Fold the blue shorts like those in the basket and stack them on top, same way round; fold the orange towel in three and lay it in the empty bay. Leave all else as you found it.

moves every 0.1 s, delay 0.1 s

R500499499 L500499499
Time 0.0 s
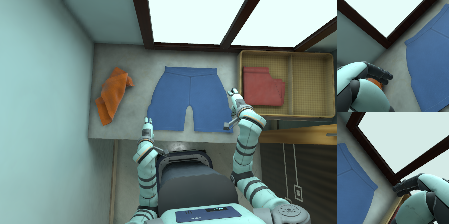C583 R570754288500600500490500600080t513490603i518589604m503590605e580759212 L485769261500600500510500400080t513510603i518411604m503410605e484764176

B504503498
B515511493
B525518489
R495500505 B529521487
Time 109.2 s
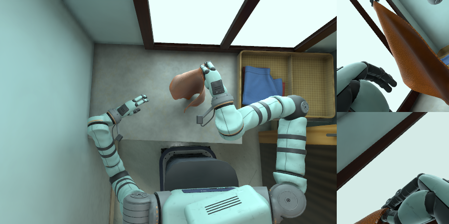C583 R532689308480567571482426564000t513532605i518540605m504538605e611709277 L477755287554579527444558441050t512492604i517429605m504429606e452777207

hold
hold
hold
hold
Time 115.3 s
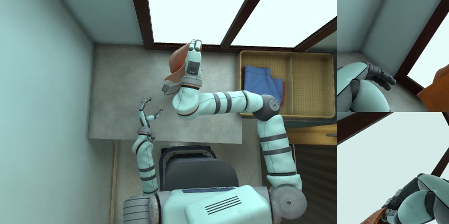C583 R525686327517550585510413549000t513532605i518541605m504538605e587707277 L489778290567526569572500431060t512497604i517424605m504424606e489781172

hold
hold
hold
hold
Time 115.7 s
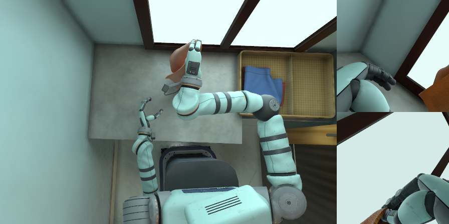C583 R525686327517550585510413549000t513532605i518541605m504538605e587707277 L489778290567526569572500431060t512497604i517424605m504424606e489781172

hold
hold
hold
hold
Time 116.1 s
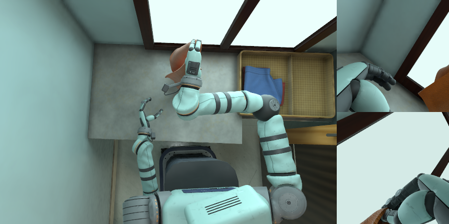C583 R525686327517550585510413549000t513532605i518541605m504538605e587707277 L489778290567526570572500431060t512497604i517424605m504424606e489781172

hold
hold
hold
hold
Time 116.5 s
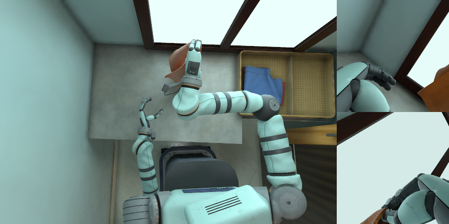C583 R525686327517550585510413549000t513532605i518541605m504538605e587707277 L489778290567526570572500431060t512497604i517424605m504424606e489781172

hold
hold
hold
hold
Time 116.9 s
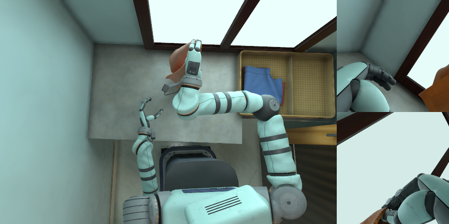C583 R525686327517550585510413549000t513532605i518541605m504538605e587707277 L489778290567526570572500431060t512497604i517424605m504424606e489781172

hold
hold
hold
hold
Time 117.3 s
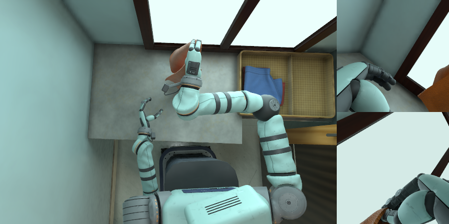C583 R525686327517550585510413549000t513532605i518541605m504538605e587707277 L489778290567526569572500431060t512497604i517424605m504424606e489781172

hold
hold
hold
hold
hold
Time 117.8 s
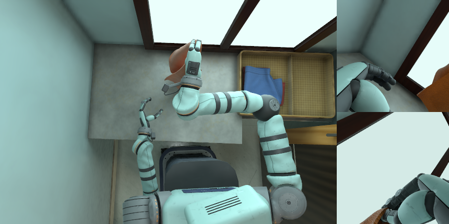C583 R525686327517550585510413549000t513532605i518541605m504538605e587707277 L489778290567526569572500431060t512497604i517424605m504424606e489781172

hold
hold
hold
hold
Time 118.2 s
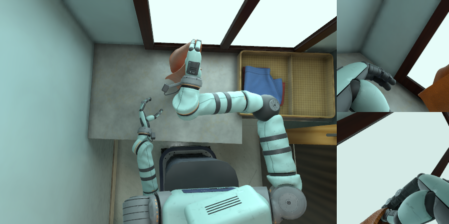C583 R525686327517550585510413549000t513532605i518541605m504538605e587707277 L489778290567526569572500431060t512497604i517424605m504424606e489781172

hold
hold
L498497506500503500500t500496500i500502500m500502500e482503508
L496497514500506501500t500493500i500508500m500508500e462505517
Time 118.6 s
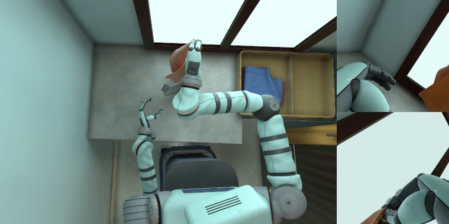C583 R525686326517550585510413549000t513532605i518541605m504538605e587707277 L489778291568526568571500429059t512496604i517425605m504425606e486782173

L494497522500510501500i500511500m500511500e443504527
L493497528499513502500t500494500i500505500m500505500e435499537
L493497531499514502500t500495500i500504500m500504500e438492542
R501498499 L495496530499514502500t500499500i500501500m500501499e443485542
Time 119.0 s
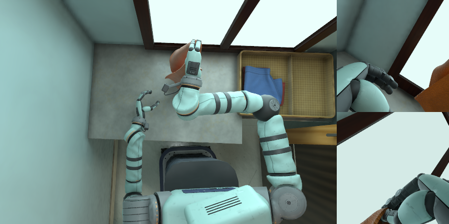C583 R525686327517550585510413549000t513532605i518541605m504538605e587707277 L486777304580528552554500416041t512488604i517434605m504434606e460781187

L497497527499514502500t501492499i500506499m500504499e448479542
L499498525499515502500t500499500i500501500m500501500e457477541
L504499524499515502500t500494500i500504500m500502500
L509501524499514502500t500501500i500498500m500499500
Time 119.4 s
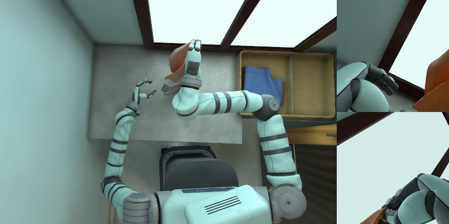C583 R525686327517550585510413549000t513532605i518541605m504538605e587707277 L487777314588531535537500407035t513485604i517437605m504436605e440771205

L514503522499514503500t500501500
L517503520500514502500
L517503515500511501500
L515502510500508501500
